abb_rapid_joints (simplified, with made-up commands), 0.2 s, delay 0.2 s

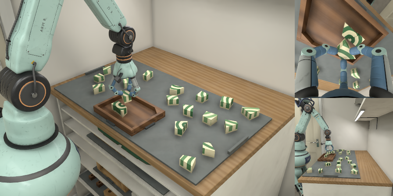R joints -1 17 127 1 30 -93, 380 5 969, 2 1 -100, -5 100 1, 32, tips 0 -25 133, 21 12 133, -21 11 133. Torso joints 313. Base. Camera -277 -825 1592, 58 63 -52, 72 -69 -3
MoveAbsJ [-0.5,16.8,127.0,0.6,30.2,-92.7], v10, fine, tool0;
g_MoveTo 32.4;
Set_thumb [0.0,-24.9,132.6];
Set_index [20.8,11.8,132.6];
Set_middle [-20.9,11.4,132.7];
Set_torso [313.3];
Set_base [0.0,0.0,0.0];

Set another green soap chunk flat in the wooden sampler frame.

MoveAbsJ [2.2,10.8,140.6,0.5,23.3,-115.2], v300, fine, tool0;
g_MoveTo 17.4;
Set_thumb [0.0,-18.7,129.2];
Set_index [10.4,6.1,126.1];
Set_middle [-10.1,5.8,126.1];
Set_base [-0.2,0.1,0.0];
